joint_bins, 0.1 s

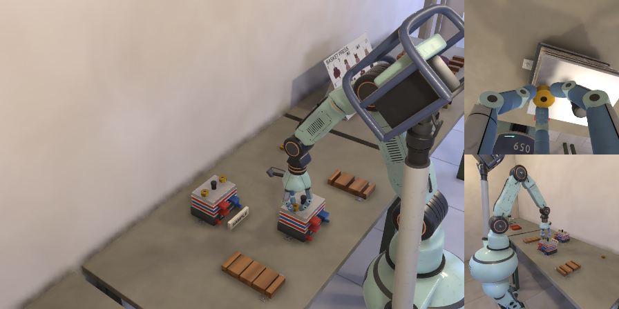R joints 1 16 124 0 34 103, 387 -4 125, 1 0 -100, -24 -97 0, 22, tips 0 -16 147, 18 10 146, -18 11 146. Torso joints 308. Base. Camera -297 1160 1269, 52 -64 -57, -78 -62 -2

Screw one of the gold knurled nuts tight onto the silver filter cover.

128 128 128 127 128 171 13 128 128 128 128 128 128 128 128 128 128 128 128 128
